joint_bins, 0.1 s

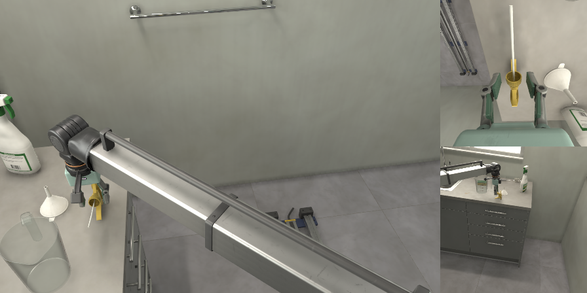R joints 45 93 298 278 -3 -90 46, 780 -750 213, 0 -7 -100, 100 -2 0, 50. Torso joints 668. Camera 564 -11 963, -12 -76 -64, -98 18 -2

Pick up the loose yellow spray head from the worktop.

128 128 128 128 128 128 128 133 128
